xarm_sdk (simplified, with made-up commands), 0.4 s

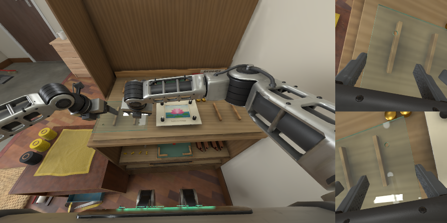R 445 125 863, 38 18 -91, 3 -98 -18, 82. L 438 276 863, 40 -14 -91, 5 -98 17, 82. Base. Camera 116 -1 1273, 63 -1 -78, -2 -100 0
right.set_servo_cartesian([444.7, 124.9, 862.7, -168.8, -22.4, -2.4])
right.set_gripper_position(631)
left.set_servo_cartesian([438.4, 275.7, 862.9, 169.1, -22.5, 6.9])
left.set_gripper_position(635)
base.move(0.0, 0.0, 0.0)

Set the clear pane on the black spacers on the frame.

right.set_servo_cartesian([456.0, 59.1, 877.5, -168.1, -22.3, -2.4])
right.set_gripper_position(624)
left.set_servo_cartesian([450.5, 202.2, 877.6, 168.4, -22.4, 6.9])
left.set_gripper_position(628)
